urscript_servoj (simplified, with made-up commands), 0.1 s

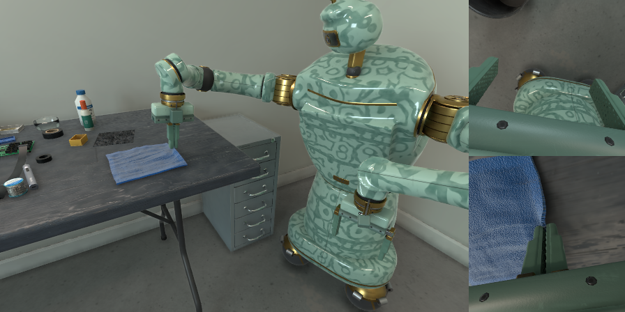R joints 129 60 -84 99 135 -124 11, 632 -342 776, 10 -3 -99, -95 30 -10, 2. L joints 121 43 -115 142 -136 89 -105, 419 160 577, 0 0 -100, 0 -100 0, 110. Torso joints 11. Camera 1013 291 1089, -64 -63 -44, -70 71 0
right: servoj([2.2592, 1.0395, -1.4590, 1.7303, 2.3621, -2.1696, 0.1881])
right: rq_move(250)
left: servoj([2.1040, 0.7530, -2.0088, 2.4735, -2.3771, 1.5530, -1.8308])
left: rq_move(0)
set_torso([0.011])

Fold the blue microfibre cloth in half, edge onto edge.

right: servoj([2.2623, 1.0249, -1.4568, 1.6991, 2.3633, -2.1768, 0.1754])
right: rq_move(255)
